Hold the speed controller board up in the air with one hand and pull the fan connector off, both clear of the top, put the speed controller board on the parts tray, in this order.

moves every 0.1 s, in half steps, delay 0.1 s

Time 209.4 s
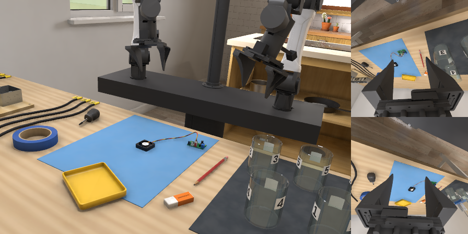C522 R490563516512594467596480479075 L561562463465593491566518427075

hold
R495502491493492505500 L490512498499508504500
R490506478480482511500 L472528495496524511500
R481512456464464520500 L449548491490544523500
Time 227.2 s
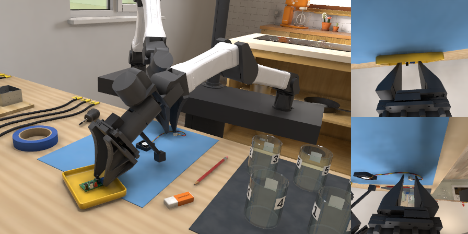C522 R509596474545570444578499562025 L468600398440562449565500424045

R473390538494494497500
R477366525492494497535 L531554509
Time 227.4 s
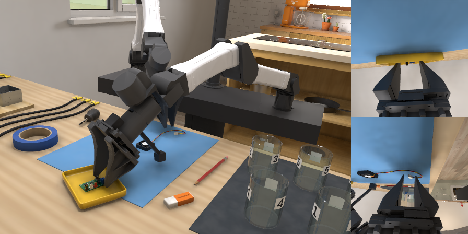C522 R507589476546568443578500562025 L468600398440562449565500424045

R484368524494494497500 L529518507508494489500
R488380524498494498500 L527478507507494493500
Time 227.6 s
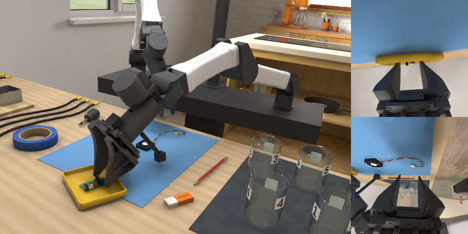C522 R505580477546566441578501563060 L468600398440562449565500424045

R491402517 L529440509505494493500
R493426515 L530406513505494495500
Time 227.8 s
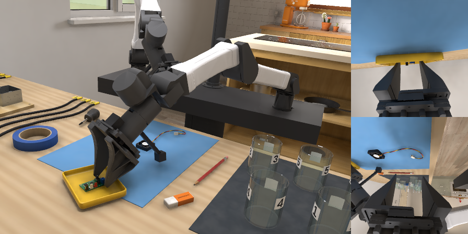C522 R505573478547565440578502563060 L469600399441563449565500424045

R495452515 L536378516
L537356519500494500515
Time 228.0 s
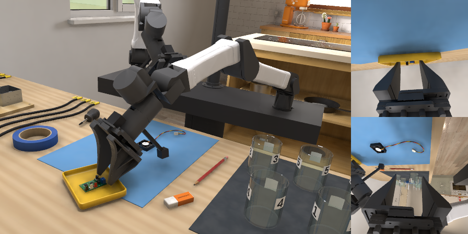C522 R505569478547565440578501563060 L471597400443565451565500424045

L539352521
L539366521
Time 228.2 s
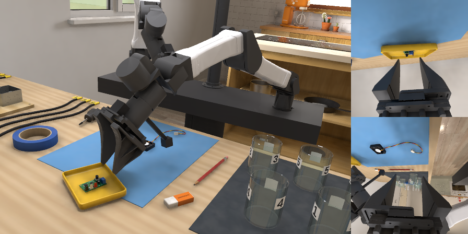C522 R504570480547567442578500563060 L473588402442565451565500424060

L537396521
L534430516
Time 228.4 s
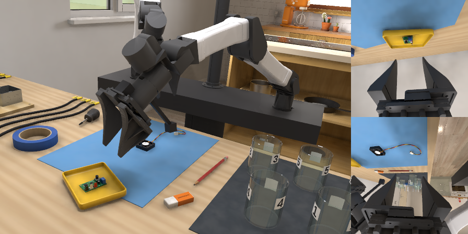C522 R504571480547567443578500563060 L474579403441563450565500424060

L528460513
hold
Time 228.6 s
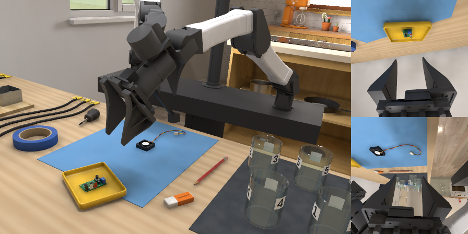C522 R504571480547568443578500563060 L475576404441563450565500424060

hold
hold
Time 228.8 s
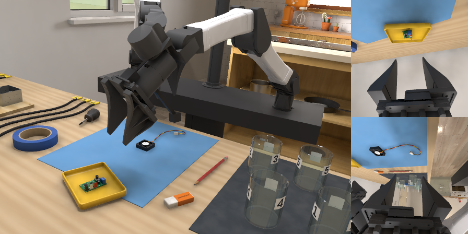C522 R504571480547568443578500563060 L476577405442564450565500424060

hold
hold
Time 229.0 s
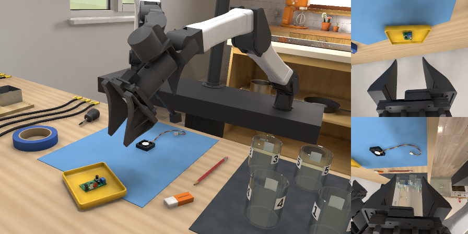C522 R504571480547568443578500563060 L476577405442564450565500424060

hold
hold
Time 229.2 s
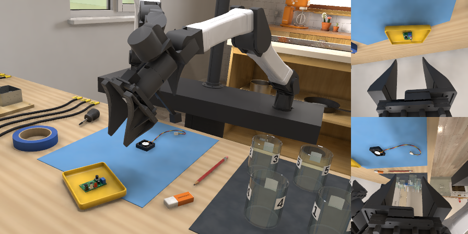C522 R504571480547568443578500563060 L476577405442564450565500424060

hold
hold
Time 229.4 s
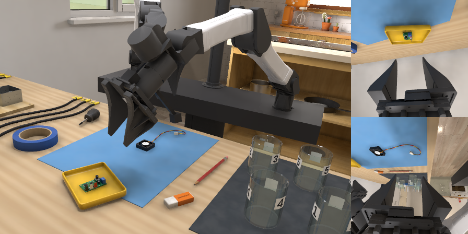C522 R504570480547568443578500563060 L476577405442564450565500424060

hold
hold
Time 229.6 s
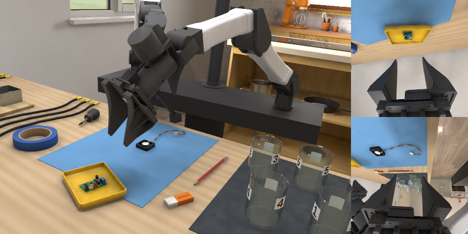C522 R504570480547568443578500563060 L476577405442564450565500424060

hold
L514470500
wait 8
R500470498
hold
hold
hold
hold
hold
hold
R500470498
done
